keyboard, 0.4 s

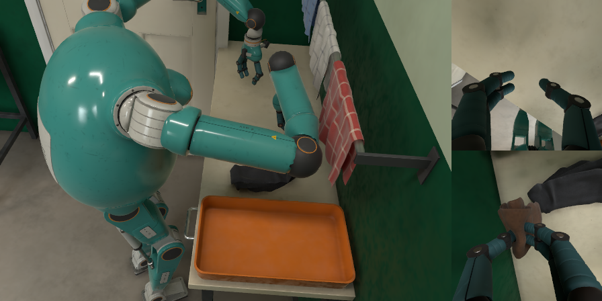R 243 804 867, 30 95 -2, -95 30 8, 7, tips 0 -22 145, 12 2 145, -12 2 146. L 128 870 1214, 1 100 -1, 60 -1 -80, 40, tips 0 29 146, 12 -28 146, -12 -28 147. Base. Camera 1760, 3 72 69, 100 -4 0

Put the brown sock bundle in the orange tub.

R> d4 r5 s62 l1 x7
